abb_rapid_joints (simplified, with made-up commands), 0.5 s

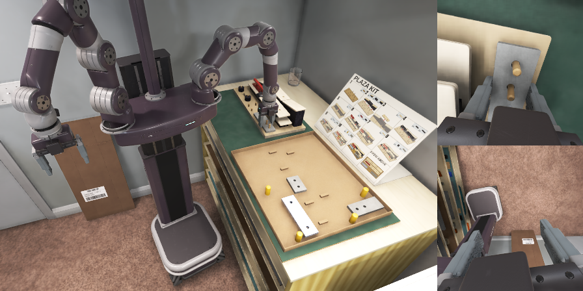R joints 44 -4 9 128 0 47 -44, 248 -369 351, 0 0 -100, 0 -100 0, 94. L joints 90 43 39 89 -2 10 -100, 56 537 44, -1 -1 -100, -20 -98 1, 55. Torso joints 944. Base. Camera 969 -222 919, -67 34 -66, 47 88 -2
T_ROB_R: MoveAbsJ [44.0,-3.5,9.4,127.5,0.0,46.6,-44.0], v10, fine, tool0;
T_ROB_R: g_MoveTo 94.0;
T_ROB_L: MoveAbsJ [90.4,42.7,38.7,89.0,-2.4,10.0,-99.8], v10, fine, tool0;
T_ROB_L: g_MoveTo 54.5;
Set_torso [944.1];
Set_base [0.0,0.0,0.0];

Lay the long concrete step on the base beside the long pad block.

T_ROB_L: MoveAbsJ [90.3,42.8,38.6,88.9,-2.3,10.2,-99.8], v10, fine, tool0;
T_ROB_L: g_MoveTo 69.5;
